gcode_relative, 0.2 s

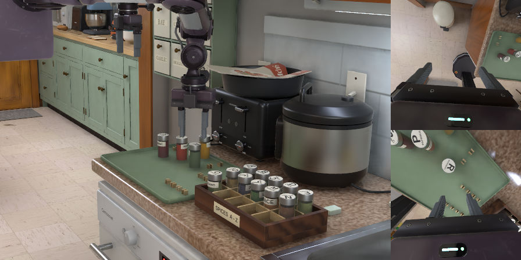R 461 -222 126, 0 0 -100, 67 -74 0, 48. L 510 242 292, 0 0 -100, 0 -100 0, 110. Base. Camera -370 -1468 527, 54 80 -25, 83 -55 1

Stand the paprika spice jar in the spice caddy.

T1 G91 G1 X17.0 Y46.0 Z-0.3
T2 G91 G1 X0.3 Y0.4 Z-0.2
